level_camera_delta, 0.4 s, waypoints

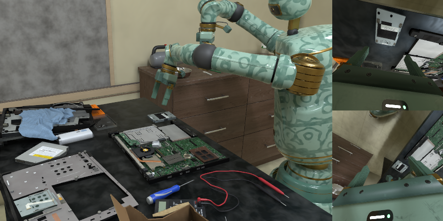R 173 268 1314, 0 100 0, -26 0 -96, 110. L -28 436 1288, -30 94 -17, 44 -2 -90, 100. Camera 532, 0 36 93, 100 -1 0

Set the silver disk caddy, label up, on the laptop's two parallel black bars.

R500500500500500500500 L492533509501498503500
